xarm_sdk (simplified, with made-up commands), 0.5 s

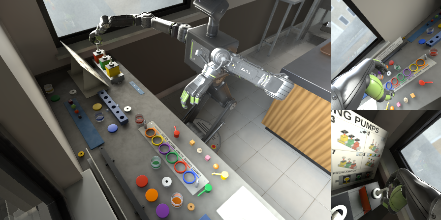R 524 -680 179, -2 -8 -100, 69 -73 4, 1, tips 18 34 106, 19 56 108, 7 45 63, -10 43 56, -22 42 51. L 425 329 347, -1 0 -100, -100 0 1, 58, tips 15 -11 124, 24 -83 125, 7 -83 125, -10 -40 66, -22 -39 60. Base. Camera 872 785 962, -38 -57 -73, -83 55 1
right.set_servo_cartesian([523.8, -679.6, 179.0, 177.5, 3.9, 43.2])
right.set_gripper_position(13)
right.move_thumb(17.6, 34.4, 106.3)
right.move_index(18.8, 56.3, 108.0)
right.move_middle(6.6, 45.3, 62.6)
right.move_ring(-9.9, 43.0, 55.8)
right.move_little(-21.7, 41.6, 50.9)
left.set_servo_cartesian([424.8, 328.8, 347.3, 179.4, 0.2, -90.0])
left.set_gripper_position(510)
left.move_thumb(14.7, -10.6, 124.3)
left.move_index(24.1, -83.2, 125.2)
left.move_middle(6.7, -83.1, 125.3)
left.move_ring(-9.7, -40.1, 65.8)
left.move_little(-21.6, -38.8, 59.6)
base.move(0.0, 0.0, 0.0)

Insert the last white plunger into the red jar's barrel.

right.set_servo_cartesian([522.3, -680.2, 163.2, 177.9, 4.0, 43.2])
right.set_gripper_position(0)
right.move_thumb(20.6, 57.3, 91.3)
right.move_index(23.6, 34.2, 90.1)
right.move_middle(6.6, 45.4, 62.6)
right.move_ring(-10.0, 43.2, 55.6)
right.move_little(-21.0, 40.8, 51.8)
left.set_servo_cartesian([424.8, 328.6, 347.3, 179.4, 0.1, -90.0])
left.set_gripper_position(511)
left.move_thumb(14.8, -11.2, 124.5)
left.move_index(24.1, -83.4, 125.2)
left.move_middle(6.6, -82.5, 125.3)
left.move_ring(-9.8, -40.0, 65.8)
left.move_little(-21.4, -38.8, 59.6)
base.move(0.2, -0.1, 0.0)
